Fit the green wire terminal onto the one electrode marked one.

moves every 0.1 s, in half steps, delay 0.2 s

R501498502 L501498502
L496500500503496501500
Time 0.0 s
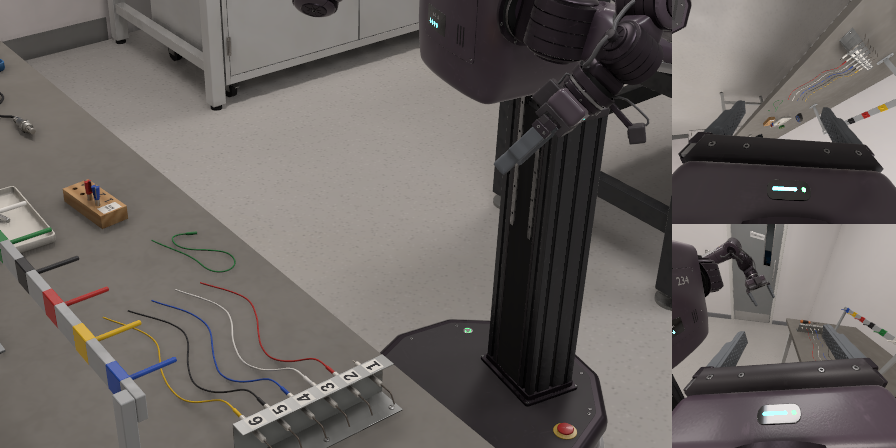C532 R482653693546507411416471454110e491696799 L560683591432573495467464413110e659668635

L484502500509490499500
L470504497516482500500
R503500501 L462506495521476499500
L456508493522474498500
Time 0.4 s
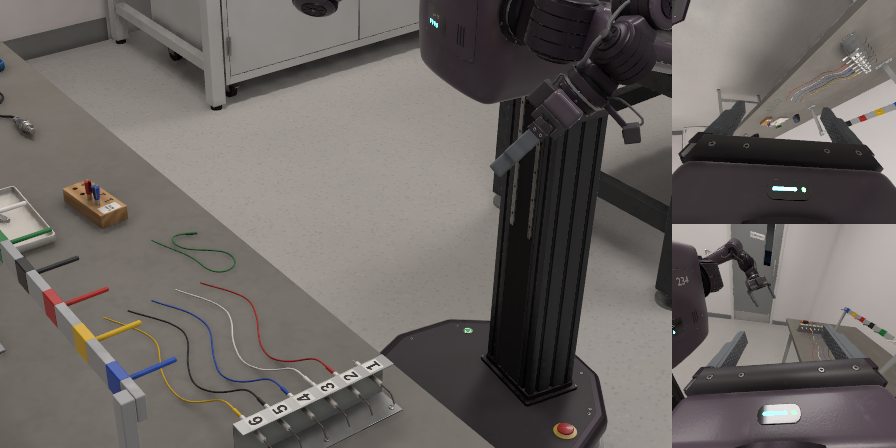C532 R482653693546507411416471454110e491696799 L557684590432574495472468409110e659667633

L455508494523472500500e487470459
L455506494523472500500e485466463
L456506496523472500500e478478452
L455506494523472500500
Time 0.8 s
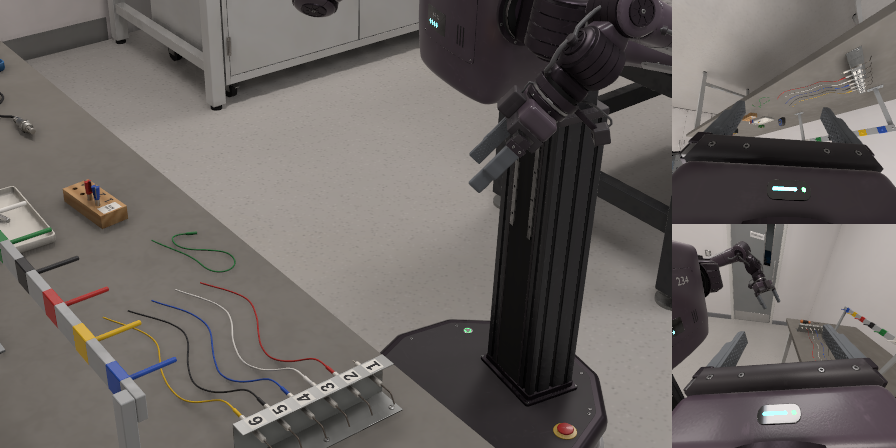C532 R482653693546507411416471454110e491696799 L547686589434575495491485401110e656663623

L455506494523472500500
L455506494523472500500
L456506496523472500500
L456506496523472500500
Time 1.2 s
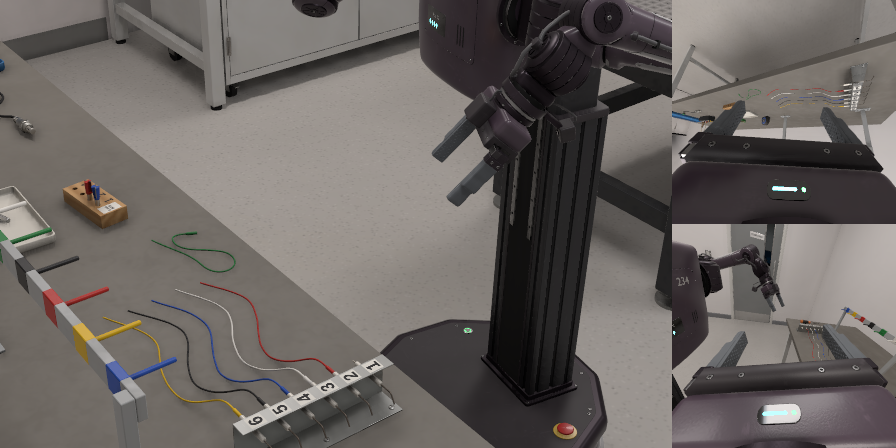C532 R482653693546507411416471454110e491696799 L537687587435576495512504401110e650659613

L456506496523472500500
L455506499521472499500
L456506505521472499500
L460506510522472501500
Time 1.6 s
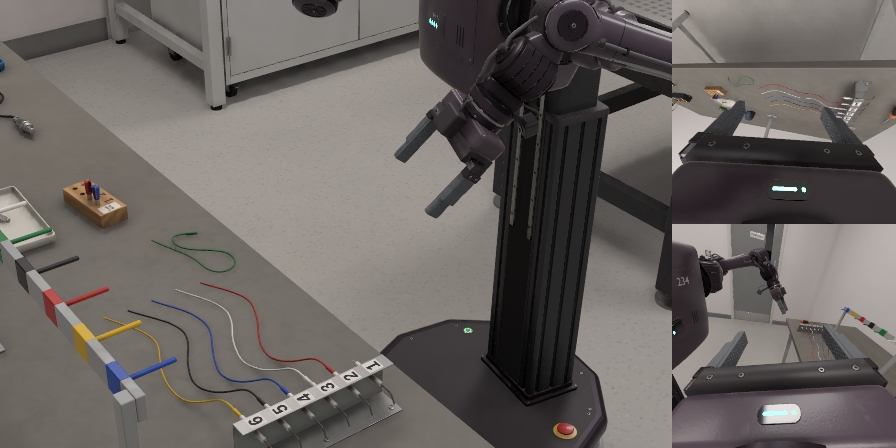C532 R482653693546507411416471454110e491696799 L527689586437577495533521408110e642657602

L460508515523472500500
L461506521522472498500
L462508525521470499500
L463508527521470499500
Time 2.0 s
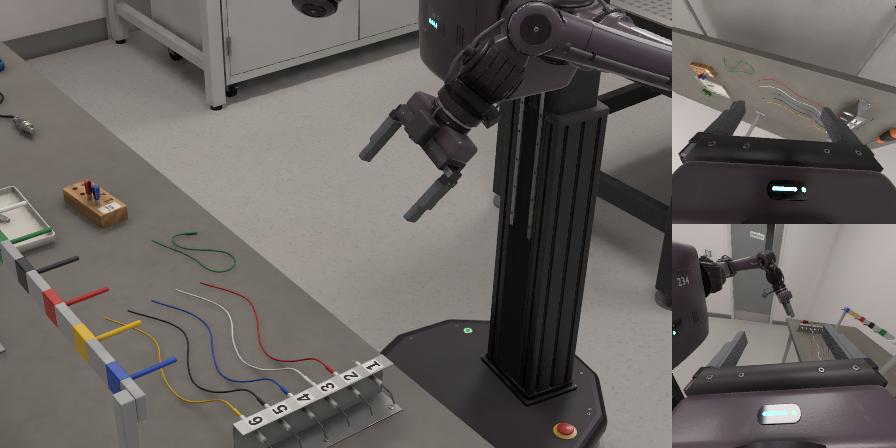C532 R482653693546507411416471454110e491696799 L517691588438579495552536422110e633656594

L463508527521472499500
L462506525522472501500
L463508527522470501500
L463508527522470498500
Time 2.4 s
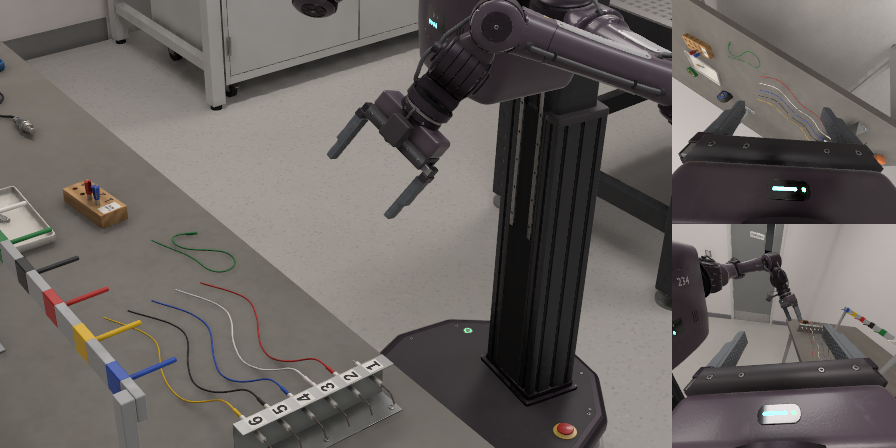C532 R482653693546507411416471454110e491696799 L508693593440580494567546442110e622655587

L463508527522470498500
L461508528521470499500e441496484
L463508527521472499500e445494486
L463506527522472501500
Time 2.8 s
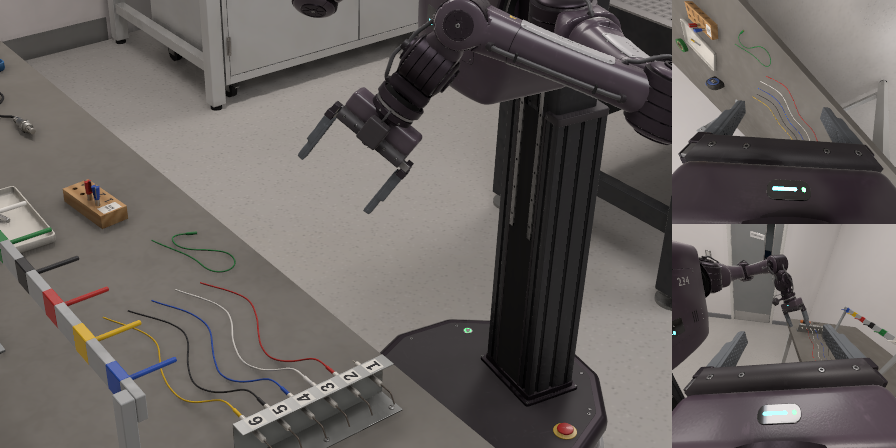C532 R482653693546507411416471454110e491696799 L499695599442581494578554468110e610656582

L463508527521470499500
L463508527521470499500
L463510527519470500500
L463510527519470500500
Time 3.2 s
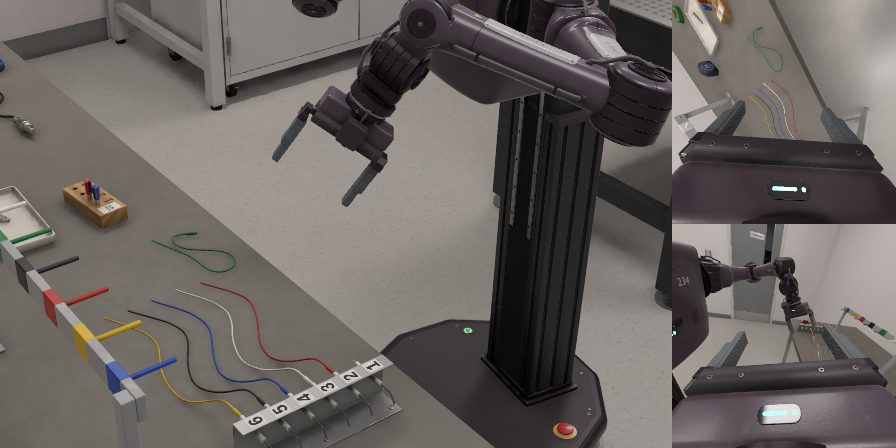C532 R482653693546507411416471454110e491696799 L490697604443582495582557495110e597655580

L463508527521470499500
L462508525521468499500e439496504
L463508527521468499500e443486506
L463506527519470500500e447478508
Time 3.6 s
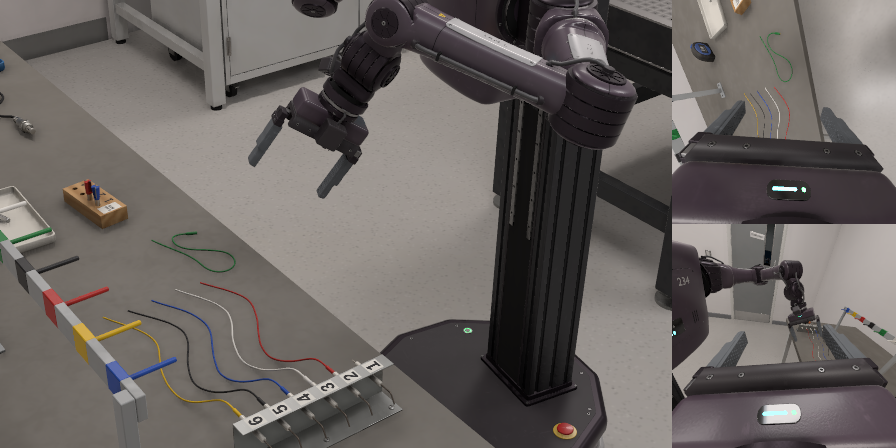C532 R482653693546507411416471454110e491696799 L482700610445583494580555523110e585655579

L464506526519470500500e448484510
L463508527521470499500e451488511
L463510527521470499500e450486514
L462508525519470500500e451486515
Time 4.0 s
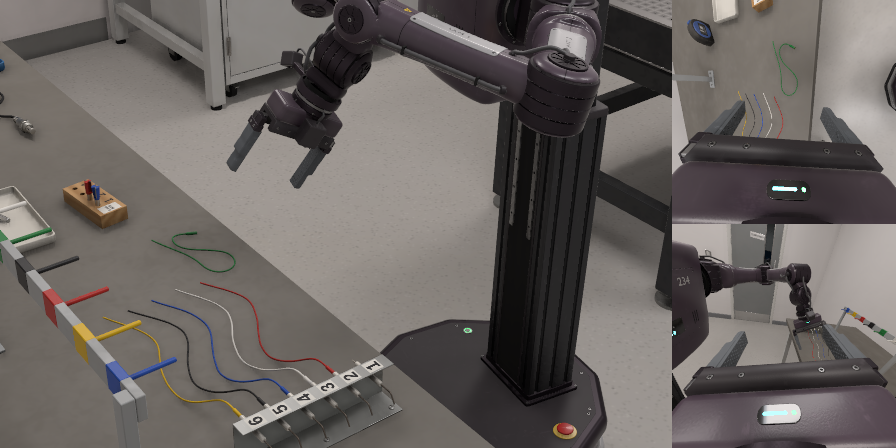C532 R482653693546507411416471454110e491696799 L473702616446584494572549549110e573652581

L462506525519470500460e447498517
L464506526519470500460e449504519
L464508526519470500460e450506521
L462508525519468500500e451504523
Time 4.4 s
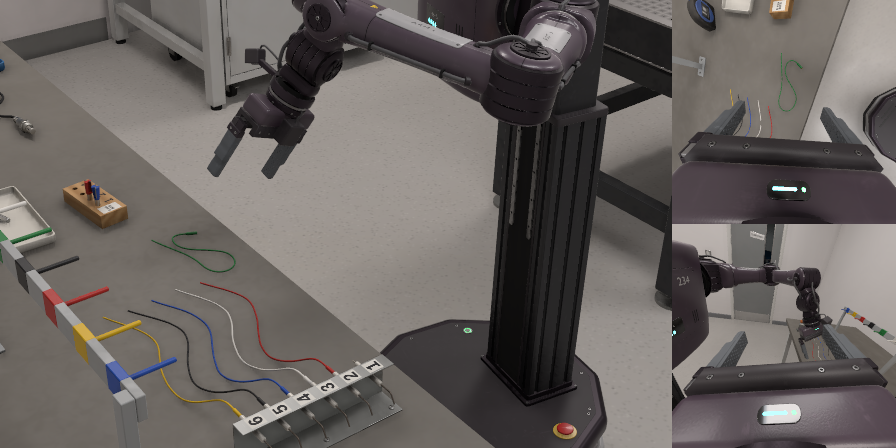C532 R482653693546507411416471454110e492696799 L464704621448585494558540571110e562649584

L462508525518468499500e450498525
L466514525518470499460e459488525
L467520522519470500460e463494524
L468528517519468500460
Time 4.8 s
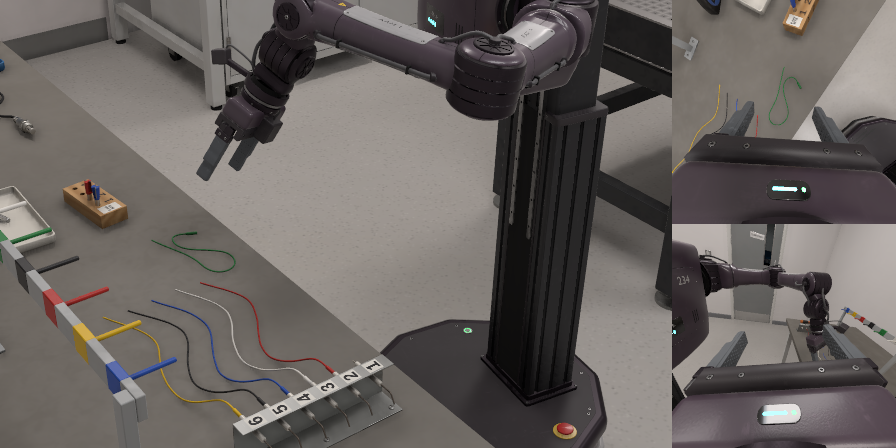C532 R482653693546507411416471454110e492696800 L455706627450586494539529588077e551650589

L470538516519468500460
L475550513516468500460
L477556512516468500463
L478556511517470501500
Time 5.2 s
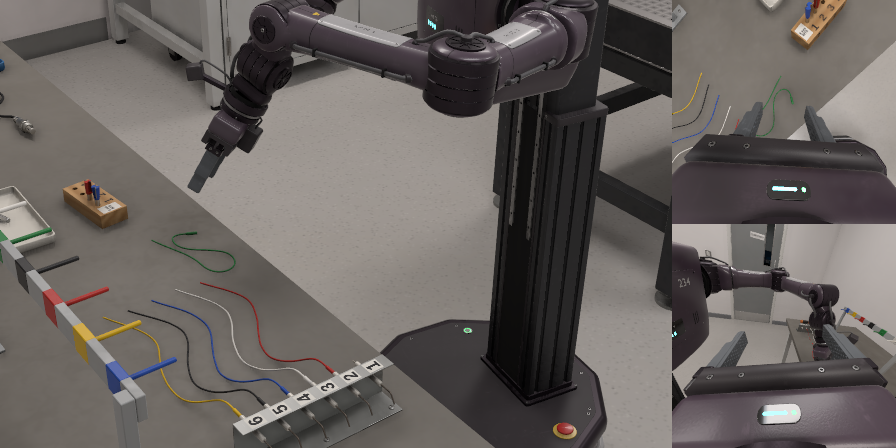C532 R482653694546507411416471454110e491697799 L447714631452587494516515597053e544651593

L481554507516474500500
L484544505512478500500
L490530506510484501500
L495518503505490501500
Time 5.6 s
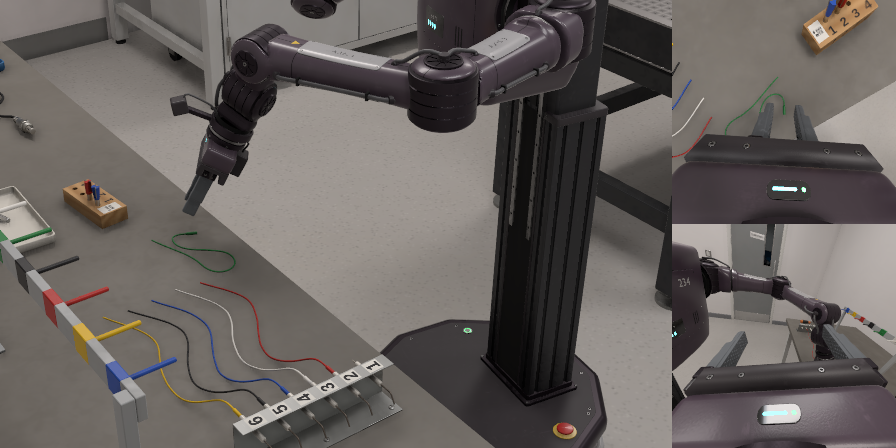C532 R482653694546507411416471454110e491697799 L442726632453588494495503600024e538659597

hold
hold
hold
hold
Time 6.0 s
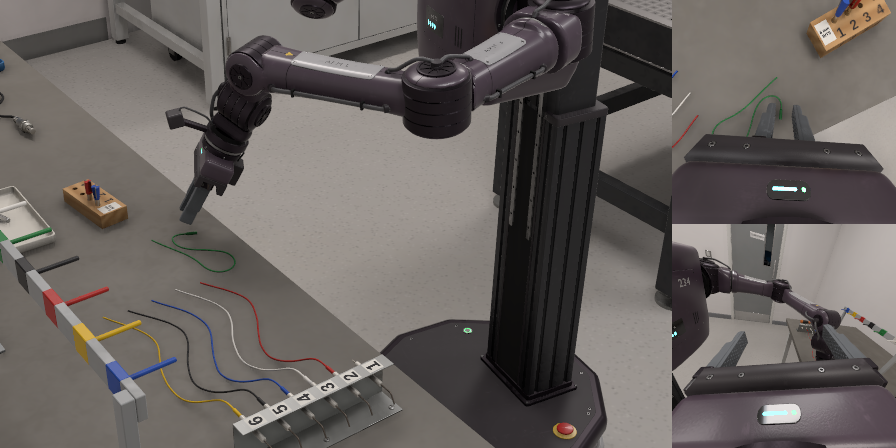C532 R482653694546507411416471454110e491697799 L441730633453588494488500599023e537662599

hold
L504496500
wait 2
L503498498
L503500498
L503504498
L503508498
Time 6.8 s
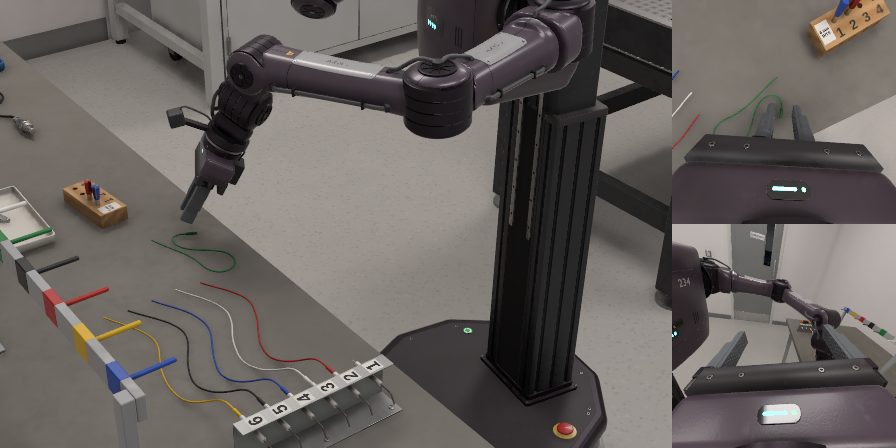C532 R482653694546507411416471454110e491697799 L441730633453588494488500599023e537662599

L503510498500498500500
L503510498
L503508498
L502506496
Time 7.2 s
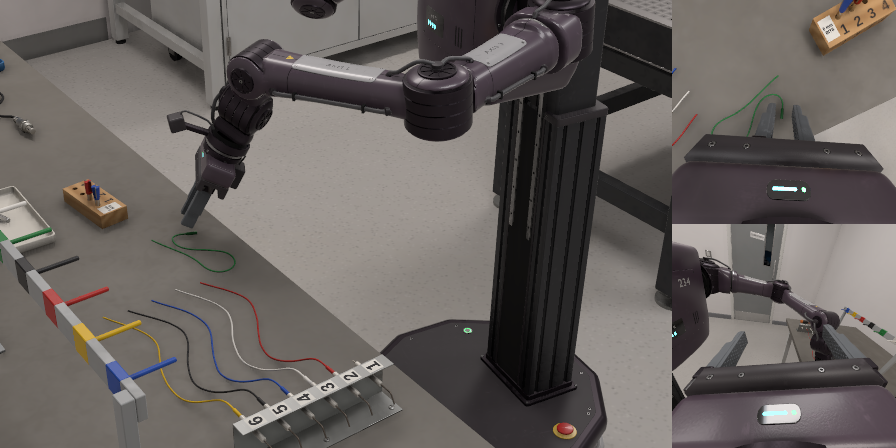C532 R482653694546507411416471454110e491697799 L441732633453588494488500599023e537662599

L502508496
L503508498502498499500
L503508498
L502508499
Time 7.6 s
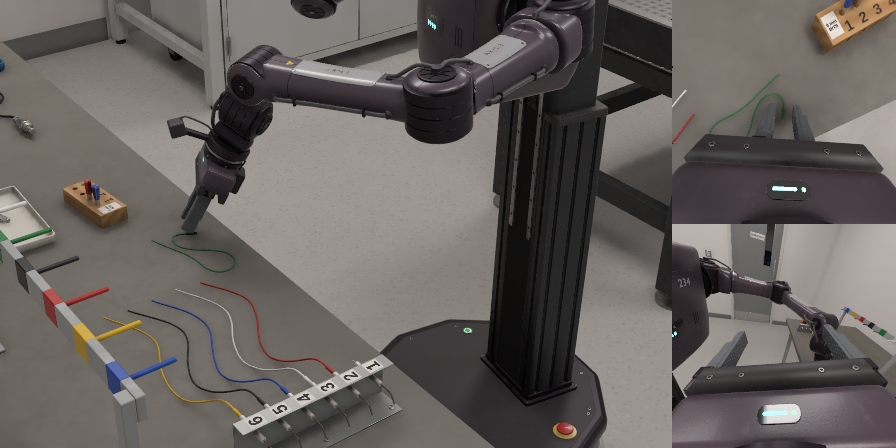C532 R482653694546507411416471454110e491697799 L441734632454588494487500599023e537663598

L502506499
L503504501
L504502500
L504502500
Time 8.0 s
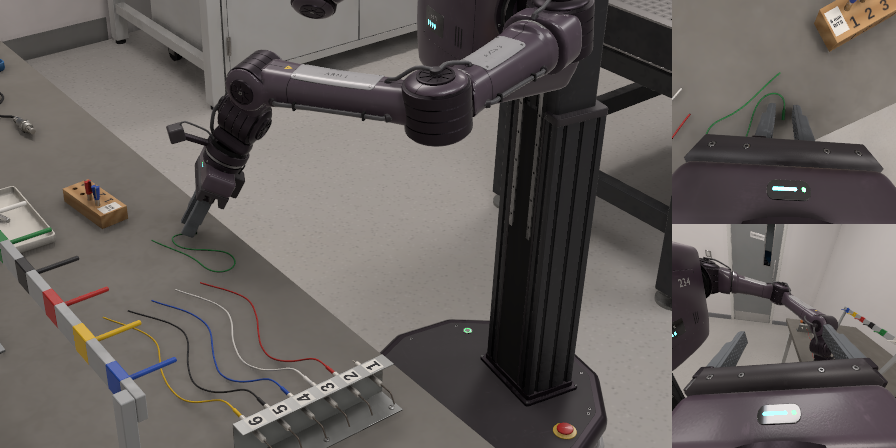C532 R482653694546507411416471454110e491697799 L441735632454589494487500599023e537664599

L502502499
L502504499
L502504499
hold
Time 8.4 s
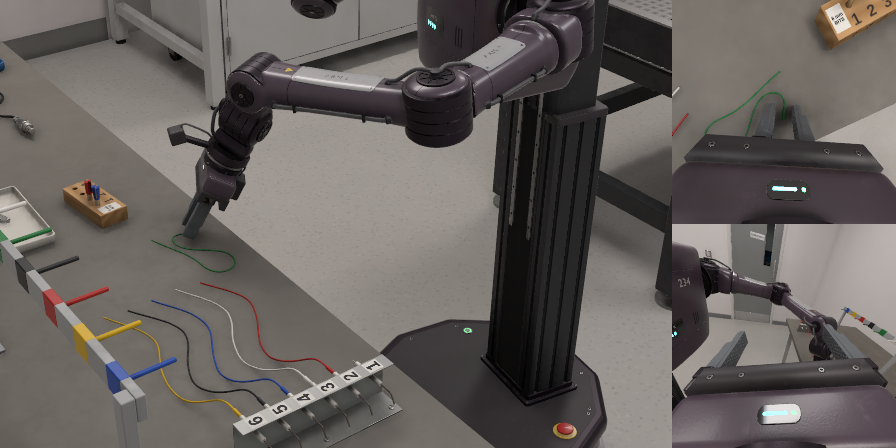C532 R482653694546507411416471454110e491697799 L441736632454589494487500599023e537665599

L503502501
L503504501
L503506501
L503508501
L504510500
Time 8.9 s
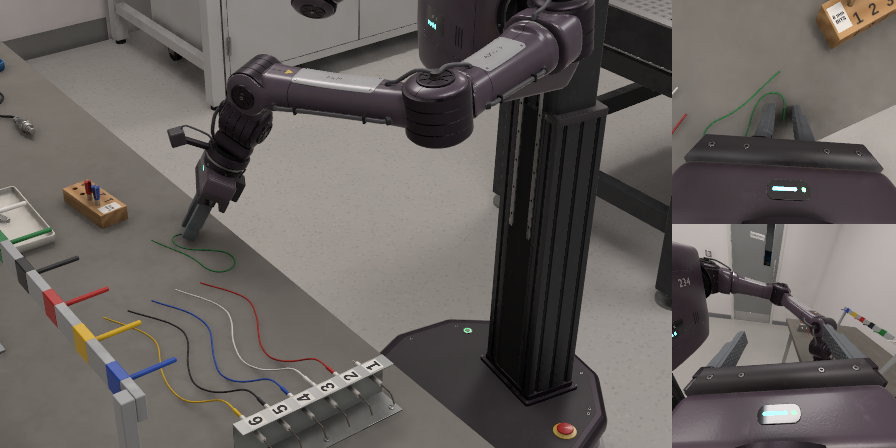C532 R482653694546507411416471454110e491697799 L441737632454588494487500599024e537665599

L502500499500500500500
hold
hold
hold
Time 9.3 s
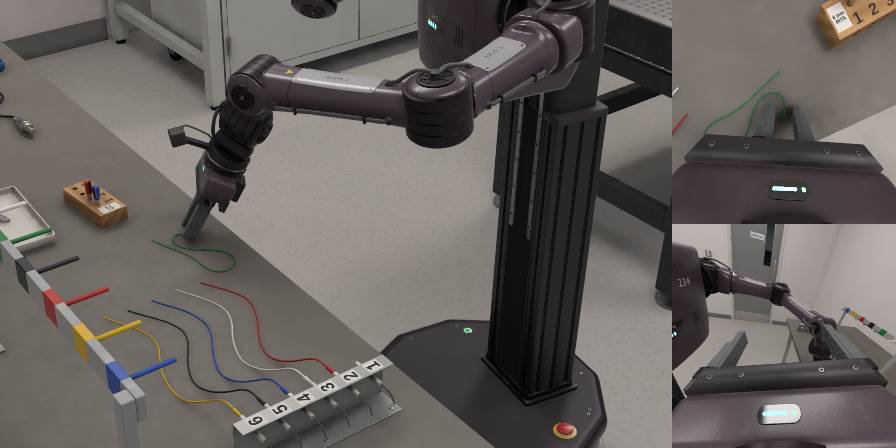C532 R482653694546507411416471454110e491697799 L441737632454588493487500599023e537665599

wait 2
L504500500500500500476
hold
L504498500
hold
L503498501
hold
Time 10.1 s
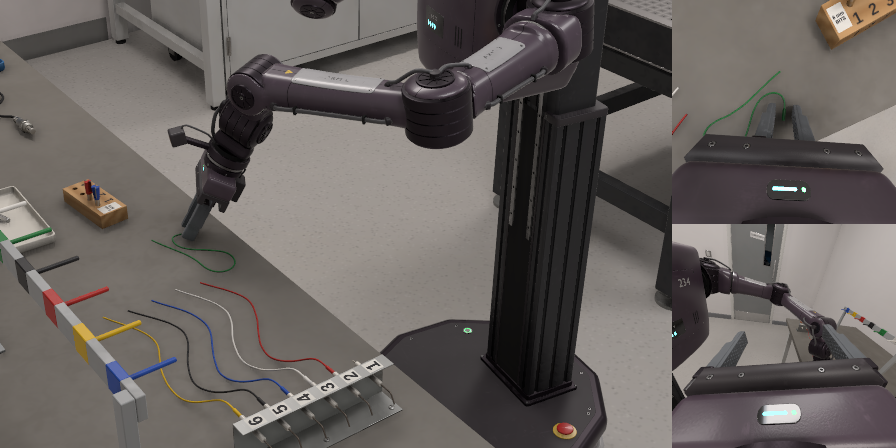C532 R482653694546507411416471454110e491697799 L441737632454588493487500599020e537665599

hold
hold
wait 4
L506476494500504500500
L512450488500510500500
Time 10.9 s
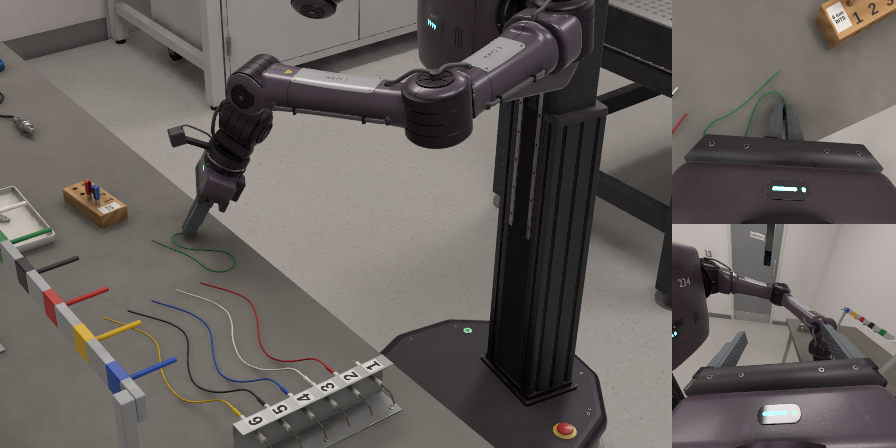C532 R482653694546507411416471454110e491697799 L441737632454588494487500599004e537665599

L520430474498516501500
L531428458496522500500
L543448439494526501500
L553476424494528501500e570482453
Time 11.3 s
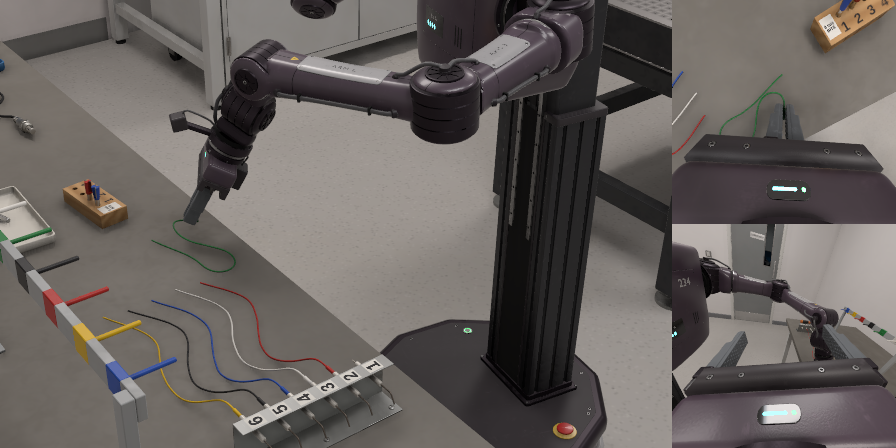C532 R482653694546507411416471454110e491697799 L443728630453588496494501600004e540662596

L558494418494528501500e578490456
L558498418494528501500
L558500418494528501500
L558500418495528503500
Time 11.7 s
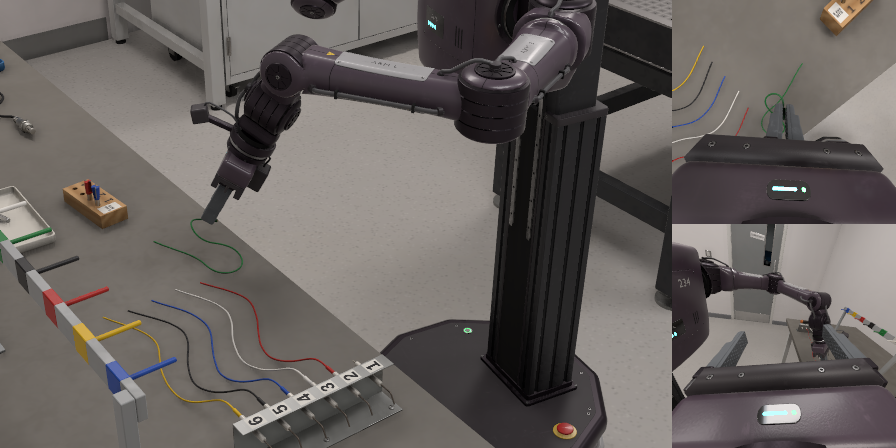C532 R482653693546507411416471454110e491697799 L453721614452588502514506599004e556657586

L558500418493528504500
L557500420493528504500
L557500420493528504500
L558500418493526504500
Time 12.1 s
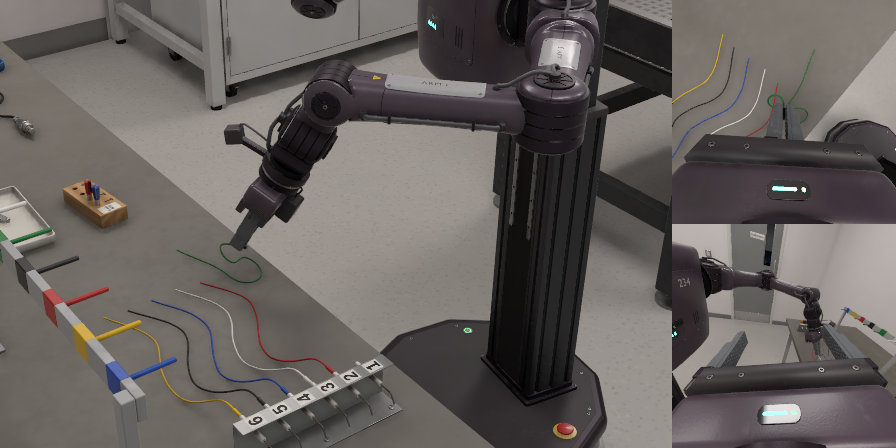C532 R482653693546507411416471454110e491697799 L466721596451587508535511593004e574658580

L558502418493526504500e547494497
L557502420493528504500e536494497
L557498420494528506500e531492500
L558500418494526506500
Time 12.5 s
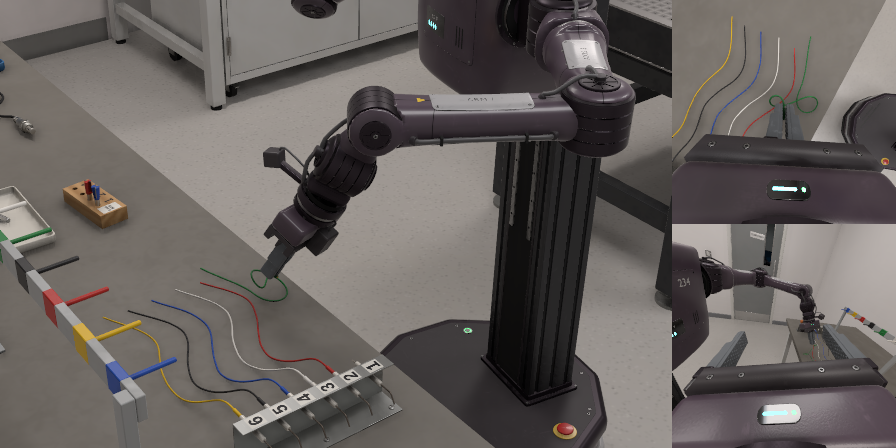C532 R482653693546507411416471454110e491697799 L479722578451586514553517583004e587658579

L557500420492526507500
L556506422491526505500
L551512430494522506500
L546516440496518505500
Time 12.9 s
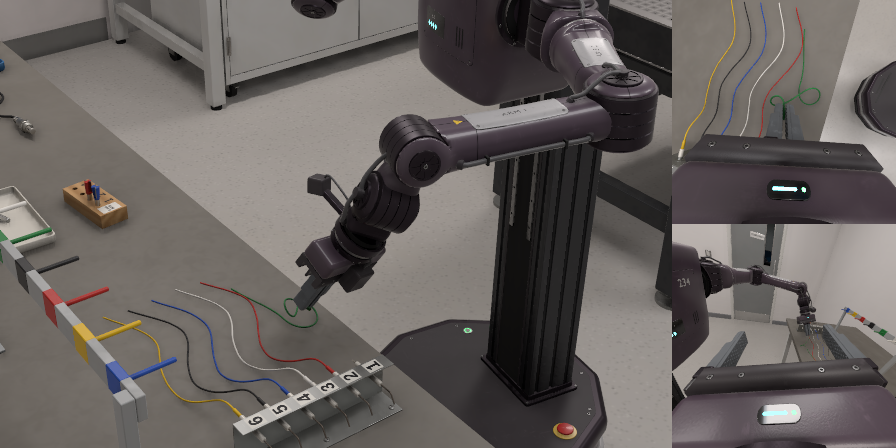C532 R482653693546507411416471454110e491697799 L491722560451585520568523570004e593657579

L533518457495514503500
L521512476497510502500
L513508487
L509504492
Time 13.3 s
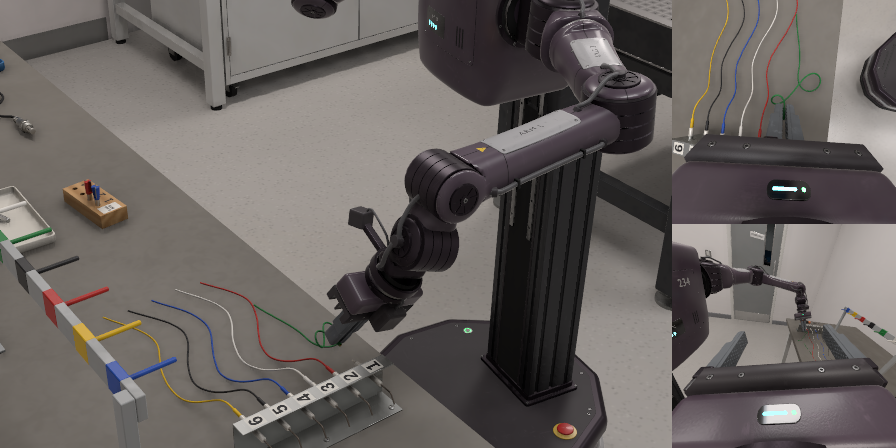C532 R482653693546507411416471454110e491697799 L501725547451583524576528559004e592657579

hold
hold
hold
hold
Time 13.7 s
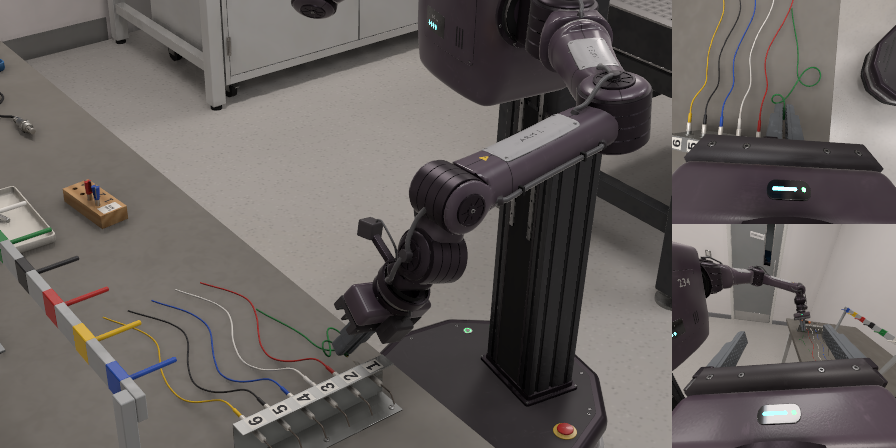C532 R482653693546507411416471454110e491697799 L503727544451584525577528557004e591657579

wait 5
L500498504
L501498506
L500498504
hold
hold
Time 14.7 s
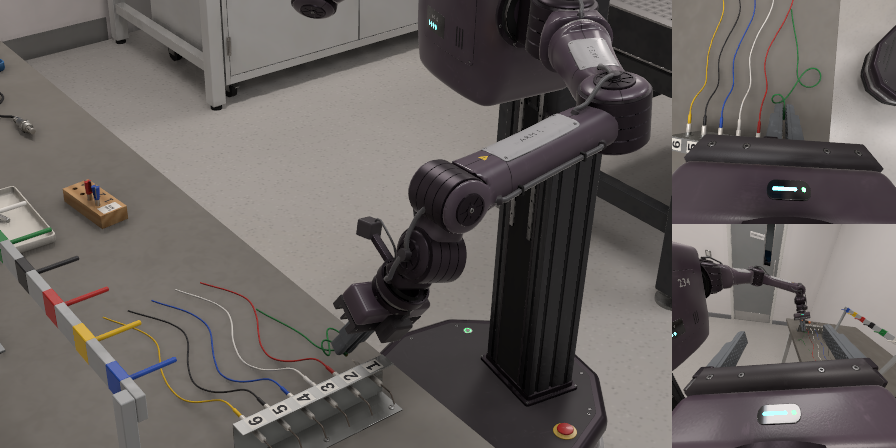C532 R482653693546507411416471454110e491697799 L503727545451584525577528557004e592657579

L505496497498500501500
L507496491
L507496491498500501500
L504496495
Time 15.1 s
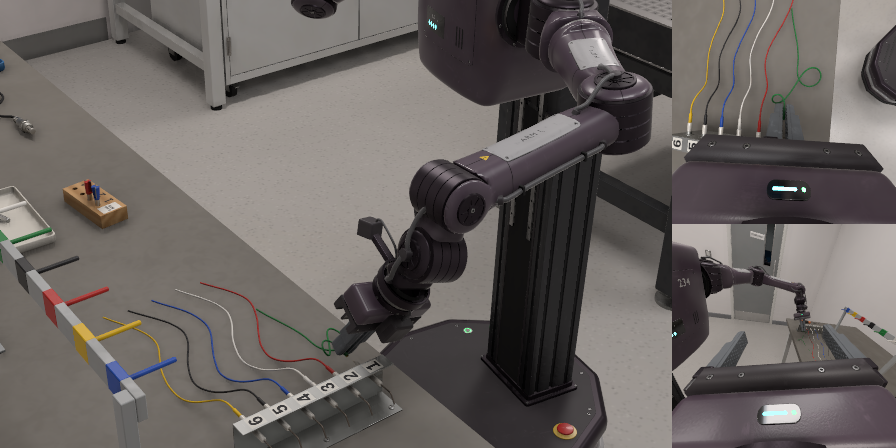C532 R482653693546507411416471454110e491697799 L503727544451584524577529557004e592657579

L503496498
hold
hold
hold
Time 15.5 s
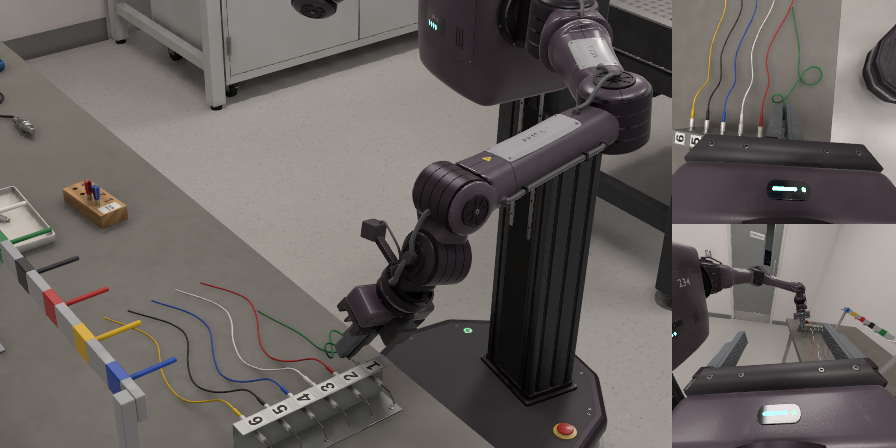C532 R482653693546507411416471454110e491697799 L504727543450584524577529557004e592657579

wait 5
L503498501
hold
L502498499
L502498499
L504498500
L504496500
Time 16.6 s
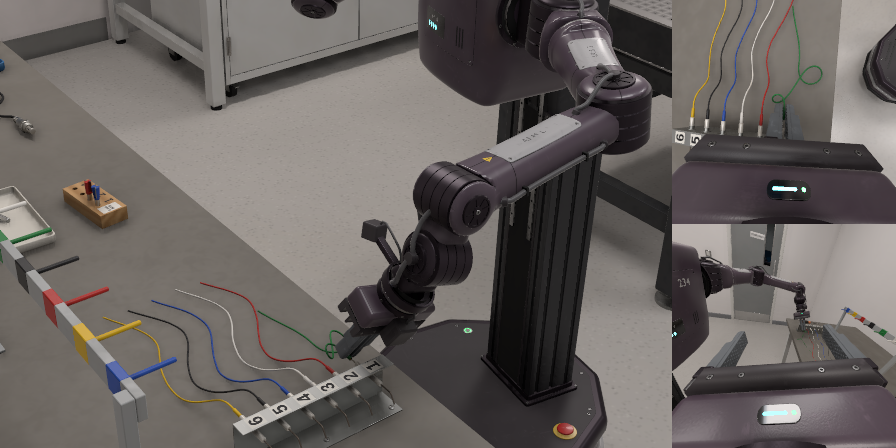C532 R482653693546507411416471454110e491697799 L504727542450584524577529557004e591657579

L505496497
L505498497
L505498497
hold
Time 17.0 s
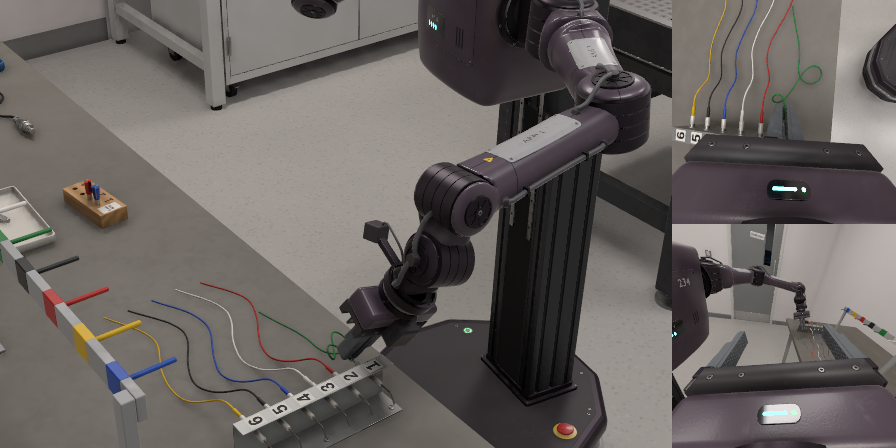C532 R482653693546507411416471454110e491697799 L505726541450583524577529557004e591657579

hold
L503498498
L506498494
L508498493
L508498490
L510498489
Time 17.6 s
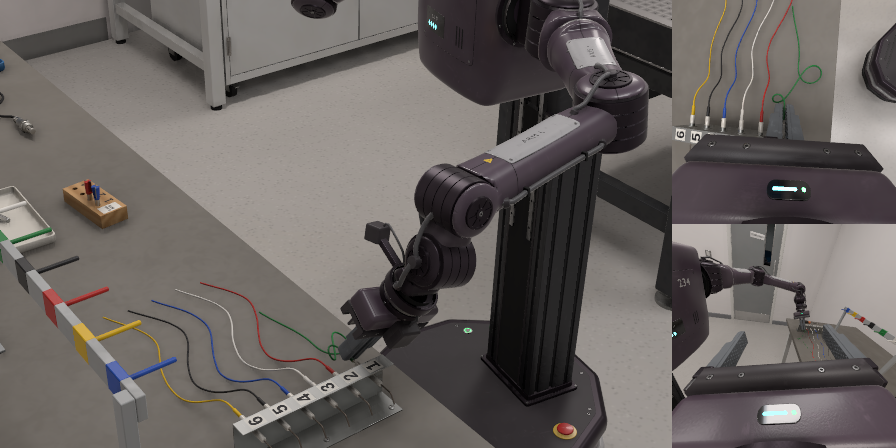C532 R482653693546507411416471454110e491697799 L505726541450583525577529556004e590657579

L511498487497498499500
L512498486
L513498483
R504498500 L515498482
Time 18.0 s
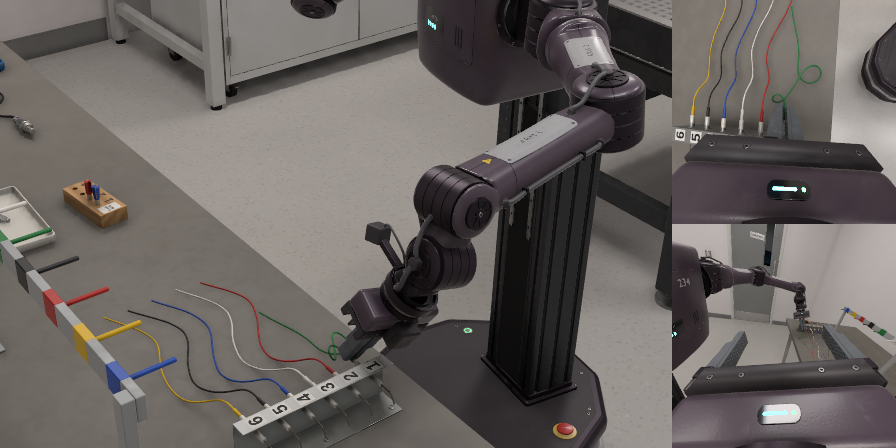C532 R482653694546507411416471454110e491697799 L505726541451583525578529556004e590657579

R505498497 L506500499500500500500
L505500497497498499500
R504500500 L503500498
R502500503
